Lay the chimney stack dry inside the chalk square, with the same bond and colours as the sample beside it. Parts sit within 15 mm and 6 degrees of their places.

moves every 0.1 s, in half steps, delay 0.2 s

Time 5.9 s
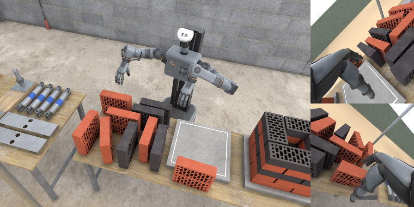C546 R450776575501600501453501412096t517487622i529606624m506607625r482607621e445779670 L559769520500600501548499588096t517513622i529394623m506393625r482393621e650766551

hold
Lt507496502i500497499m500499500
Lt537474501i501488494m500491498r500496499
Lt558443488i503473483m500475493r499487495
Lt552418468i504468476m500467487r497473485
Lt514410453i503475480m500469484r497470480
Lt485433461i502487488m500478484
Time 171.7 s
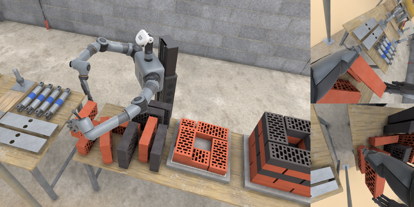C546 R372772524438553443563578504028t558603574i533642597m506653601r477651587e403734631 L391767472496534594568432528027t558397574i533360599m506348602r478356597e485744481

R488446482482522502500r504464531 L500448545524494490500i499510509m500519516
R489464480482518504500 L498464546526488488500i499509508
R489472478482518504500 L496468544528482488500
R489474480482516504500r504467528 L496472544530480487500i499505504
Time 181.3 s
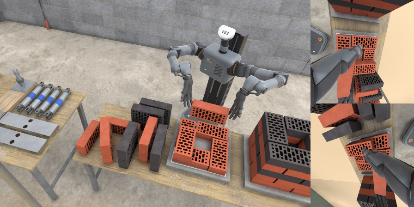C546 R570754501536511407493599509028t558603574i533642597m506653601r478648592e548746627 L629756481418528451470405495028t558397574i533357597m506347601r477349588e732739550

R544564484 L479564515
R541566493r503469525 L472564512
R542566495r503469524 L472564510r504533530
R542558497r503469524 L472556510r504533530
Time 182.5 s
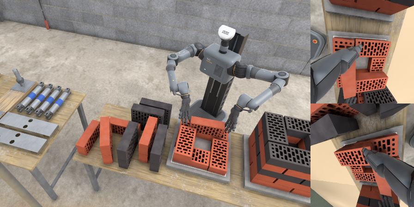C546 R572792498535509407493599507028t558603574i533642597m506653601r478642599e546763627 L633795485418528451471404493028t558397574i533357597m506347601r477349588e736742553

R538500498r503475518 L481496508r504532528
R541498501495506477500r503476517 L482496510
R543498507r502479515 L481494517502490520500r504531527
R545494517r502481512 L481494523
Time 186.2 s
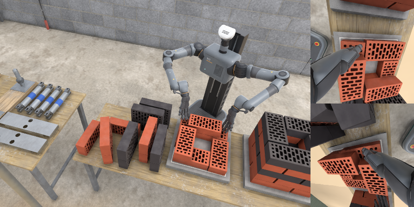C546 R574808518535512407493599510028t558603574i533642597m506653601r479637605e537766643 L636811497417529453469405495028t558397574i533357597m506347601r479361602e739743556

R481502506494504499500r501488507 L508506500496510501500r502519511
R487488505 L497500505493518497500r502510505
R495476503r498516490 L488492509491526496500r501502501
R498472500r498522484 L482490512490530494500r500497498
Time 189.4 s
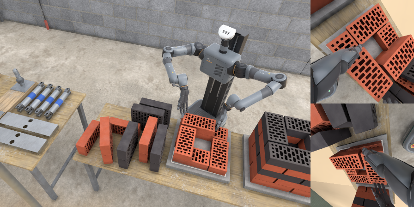C546 R570791519533510406492599507028t558603574i533642597m506653601r478644598e535758646 L616810512411544509464417542024t558397574i533362601m506351606r479361602e729741546

R498494502 L494444501i500499500m500499499r500499500
R498494502 L498438498502500502500i500496496m500499499r500498499
R498494500 L501438494m500498498
R500494500 L505452478507502503500i500497496m500497497r500497496
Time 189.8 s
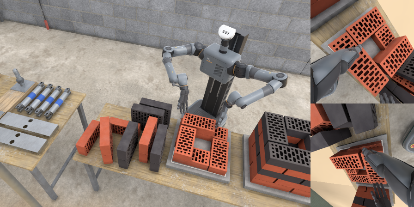C546 R570790519533510406492599507028t558603574i533642597m506653601r478644598e535758646 L616801512410543509464417542025t558397574i533361601m506350605r479359601e731740548

R502496500 L511472465512502506500r500499498
L510498463513502505500r500500499
L508520470511502502500r500501500
L504532483m500500499r500496495
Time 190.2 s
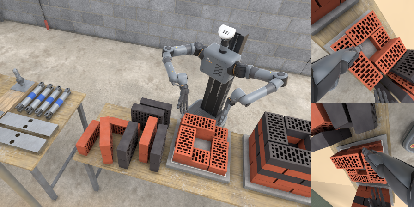C546 R570789519533510406492599507028t558603574i533642597m506653601r478644598e535758646 L617793507409540513466413537028t558397574i533358597m506348602r479359601e731740548

L501538496
L500542500
L500544500
L500538500
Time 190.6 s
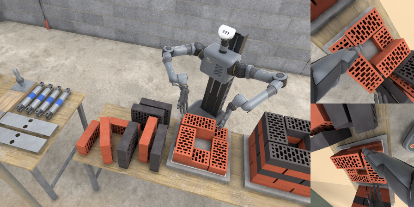C546 R570789519533510406492599507028t558603574i533642597m506653601r478644598e535758646 L618800504409540515467412534028t558397574i533358597m506348602r479359601e729741546

L498532500
L493522504r500501500
L485512505r500497496
L477504507500500500500e481492488
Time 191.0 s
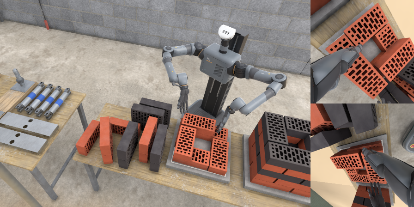C546 R570789519533510406492599507028t558603574i533642597m506653601r478644598e535758646 L617808504409540515467412534028t558397574i533358597m506347601r479359602e728742544

L471500509
hold
L492498502m500501502r500499499
L502498500m500501502r500499498
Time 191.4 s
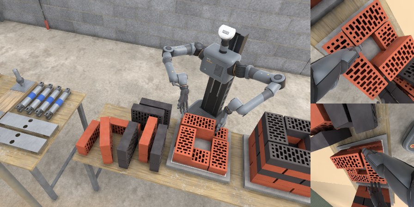C546 R570789519533510406492599507028t558603574i533642597m506653601r478644598e535758646 L613809505410540515466412534029t558397574i533357596m506347600r478356597e724740542

R498500500 L510498498r500500498
L510500498r500500498
L508500498r500500499
Lm500500499r500500499
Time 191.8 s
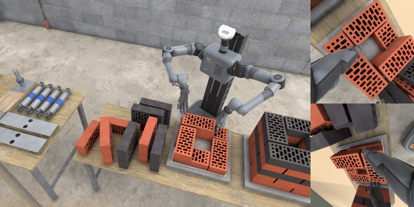C546 R570789519533510406492599507028t558603574i533642597m506653601r478644598e535758646 L614809505410540515467412534028t558397574i533357596m506348602r478357599e726741543

hold
Lr500499499
L495500503r500497497
R498500502 L489500505r500497496
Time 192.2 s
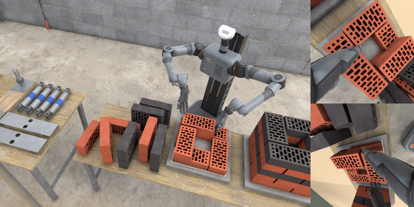C546 R569789519533510406492599507028t558603574i533642597m506653601r478644598e535758646 L615809505409540515467412534028t558397574i533357596m506348602r479359601e726741543

L481498506r500497496
R497498503 L475498508r500498497
R497498503 L473498508m500499500r500498497
L475498508r500499498
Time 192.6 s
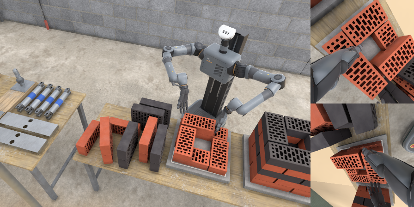C546 R570789519533510406492599507028t558603574i533642597m506653601r478644598e535758646 L613809505410541515466412534029t558397574i533356595m506346600r478355597e724740542

R495502503 L487498505m500501502r500500499
L503498503i500503504m500503504r500501499
L514498499i499504505r500501499
L520500498m500503503r500500498
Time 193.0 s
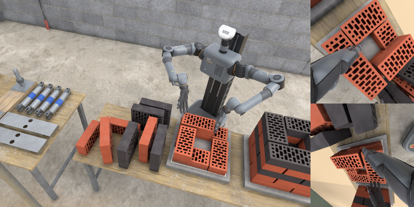C546 R569789520533510406492599507028t558603574i533642597m506653601r478644598e535758647 L612809505410542514465413535031t558397574i534355594m506344598r478354595e723740541

R502500500 L518500496m500503503r500499496
L510500498i500500499m500501500r500498497
Li500499498m500499499
R502500500 L502500500r500501502
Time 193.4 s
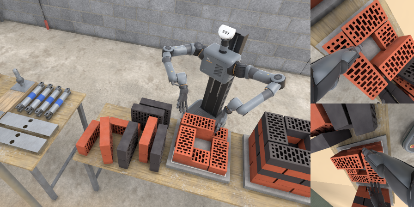C546 R569789520533510406492599507028t558603574i533642597m506653601r478644598e535758647 L615809505409540515467412534027t558397574i533359598m506349603r478354595e726741543

R502498500
Li500499500
Lr500501501
L498500500
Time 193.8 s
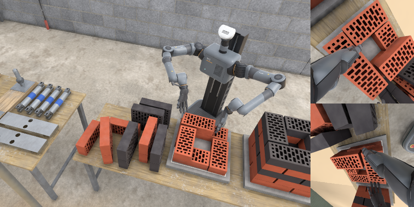C546 R569789520533510406492599507028t558603574i533642597m506653601r478644598e535758647 L615809505409540515467412534028t558397574i533358596m506347601r478355596e726741543

R498500500 L490500502
L483500506
R500500500 L477500507
L475498508
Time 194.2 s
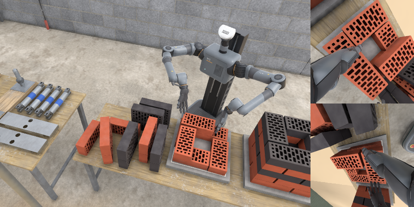C546 R569789520533510406492599507028t558603574i533642597m506653601r478644598e535758647 L614809505409540515467412534028t558397574i533357597m506347601r478356597e725741542

R502498500 L471498509
L471500509m500503503
Lr500504505
R497502503 L489498507i499504504m500505506
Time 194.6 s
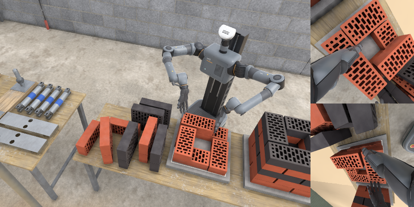C546 R570789519533510406492599507028t558603574i533642597m506653601r478644598e535758646 L610809506410542514465413534031t558397574i534354593m506344597r478352593e722740540

R497500503 L507498503m500504505r501505506
L520498498i499504504r501506507
L524498497m500504505
R502500500 L523500495i500500501m500502502
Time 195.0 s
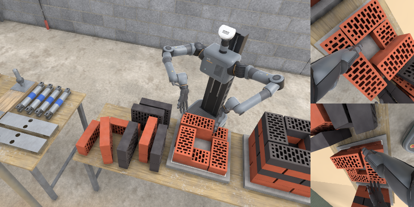C546 R569789520533510406492599507028t558603574i533642597m506653601r478644598e535758647 L611809506410541514465413535029t558397574i533357596m506346600r478355596e723740541

L516500497i500499499m500499500r500499499
R503500497 L506500499m500498498r500498497
L502500500r500497497
hold
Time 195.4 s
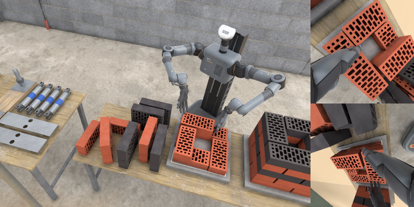C546 R569789519533510406492599507028t558603574i533642597m506653601r478644598e535758647 L615809505409540515467412534028t558397574i533358597m506347602r478357599e726741543

L500496500
L500486500
L500474500
R498500500 L498460502
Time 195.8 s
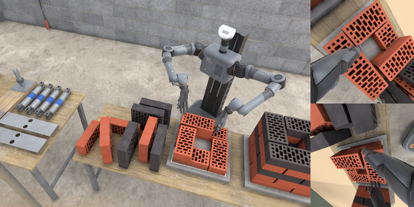C546 R569789519533510406492599507028t558603574i533642597m506653601r478644598e535758646 L615808505409540515467412534028t558397574i533358596m506347602r478355597e726741543

R498498500 L498450502
R500492500 L500440500
R500480500 L502430500
R500460500 L502422500
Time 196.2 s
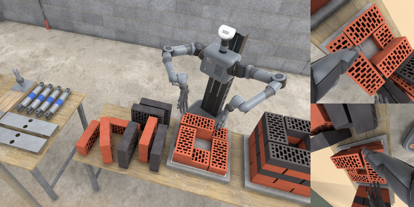C546 R569788519533510406492599507028t558603574i533642597m506653601r478644598e535757646 L615799505409540515467412534028t558397574i533358596m506347602r478355597e728740545

R500440502 L500414502
R500422502 L500408502
R500408500 L500402500
R500402500 L500400500
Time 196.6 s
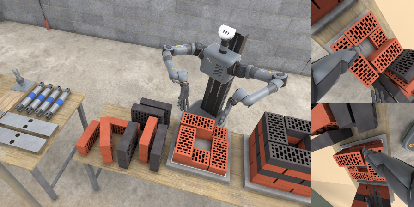C546 R569776519533510406492599507028t558603574i533642597m506653601r478644598e536753646 L615778505409540515467412534028t558397574i533358596m506347602r478355597e729739547

R500406498 L497406497
R494420493502502498500 L495420487499500504500
R488444484503506495500 L493440471495502507500
R480474476505512493500 L491466451492502510500
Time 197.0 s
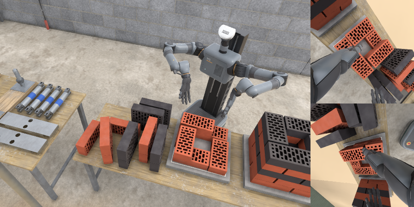C546 R569758519533510406492599508028t558603574i533642597m506653601r478644598e538745644 L615760504409540515467412534028t558397574i533358596m506347602r478355597e727737546

R475500469506514490500 L487490433489502515500e486492493
R470524466506518488500 L484512418488502519500
R463538465505520485500 L483524407489504523500
R462542469504522483500 L482534403494504526500
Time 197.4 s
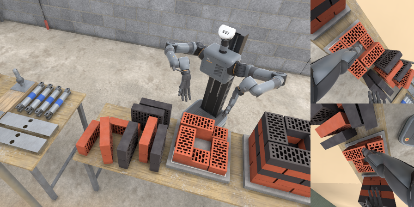C546 R564754513525512404499599512028t558603574i533642597m506653601r478644598e541744639 L612754492406532514476412541028t558397574i533358596m506347602r478355597e723735543

R467546473502522483500 L480534402494504528500
R470544478500522484500 L482534402496506530500
R474542483498522484500 L483534405501506531500
R479538488497522484500 L482532412503504530500
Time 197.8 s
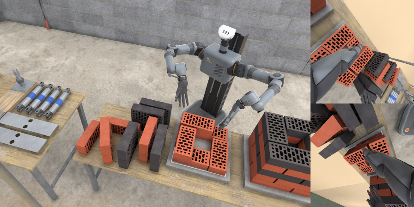C546 R556763507511512401514598514028t558603574i533642597m506653601r478644598e542748635 L608760472403514517495411546028t558397574i533358596m506347602r478355597e716738537

R486532491497518486500e498506502 L485530423504504526500
R491524496498514490500 L487524441504504520500
R494516499499510494500 L491516461505504513500
L496506482504502507500
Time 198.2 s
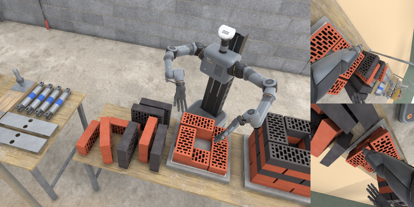C546 R551771504497510401526596509028t558603574i533642597m506653601r478644598e542750635 L604765454403494522515411543028t558397574i533358596m506347602r478355597e703747529

hold
L500500502
hold
R500500500 B500500498
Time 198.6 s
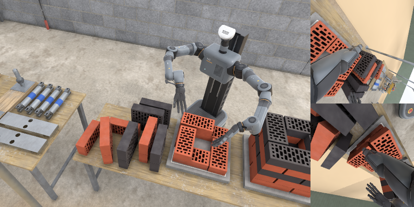C546 R551773504494510401528596508028t558603574i533642597m506653601r478644598e542750635 L603766450403489524520411541028t558397574i533358596m506347602r478355597e700749528

B500500489
B500500474
R497500503 L497500503 B500500456
L493498504 B500500443
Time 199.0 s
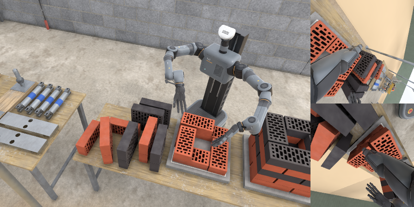C546 R549773506493510401528596507028t558603574i533642597m506653601r478644598e541750638 L600767451404489525521411541028t558397574i533358596m506347602r478355597e697749527

R493500506 L491498504 B500500435
R497500505498502500500 B500500431
B500500430
R502498500500500500500 B500500434
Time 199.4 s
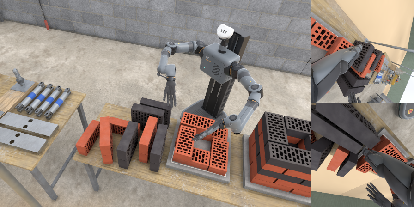C546 R524773528475509404529596502028t558603574i533642597m506653601r478644598e541750661 L565767465410489542527411536028t558397574i533358596m506347602r478355597e672749522

B500500442
B500500454
L503500497 B500500468
R503500497 L505500497 B500500484
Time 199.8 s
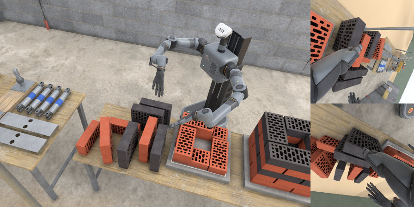C546 R501773558455509411529596495028t558603574i533642597m506653601r478644598e545750682 L528767488420490559534411530028t558397574i533358596m506347602r478355597e649749521

R505500495 L507500494 B502500497
B509500503
B518500503
L494504499500500500500 B527500503
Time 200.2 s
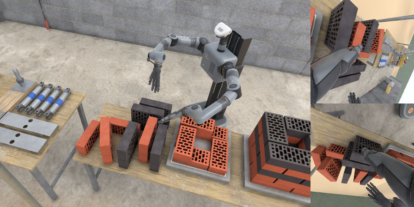C546 R499772562453509412529596494028t558603574i533642597m506653601r478644598e544750684 L524766491422489562535411529028t558397574i533358596m506347602r478355597e644749521

B535500502
L496502501 B542500503
B549500504
B555500505
